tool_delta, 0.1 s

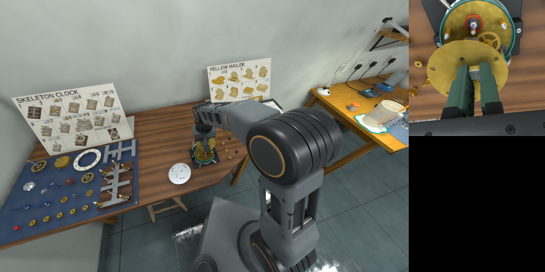R -2 536 384, -1 100 1, -96 0 -29, 11. Base. Head 17 52. Camera 643, 0 79 61, 100 0 0

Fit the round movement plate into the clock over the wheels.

R517514507500501500489 B500500500
